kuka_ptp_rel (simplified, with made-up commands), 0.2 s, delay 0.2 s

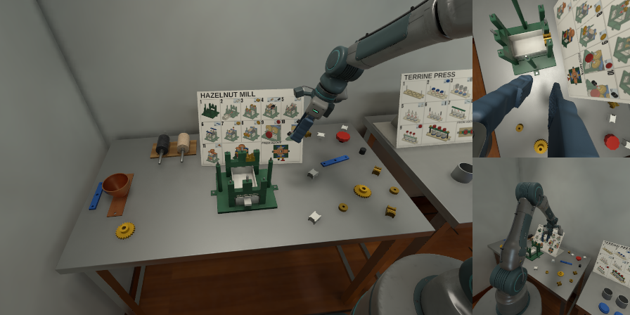R joints -15 23 105 24 43 117, 560 210 227, 12 32 -94, 88 -48 -5, 34. Torso joints 192. Base. Camera -81 459 713, 74 -5 -67, -8 -100 -2

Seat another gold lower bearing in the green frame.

PTP_REL {A1 2.91, A2 2.28, A3 -5.45, A4 -3.57, A5 2.41, A6 8.38}
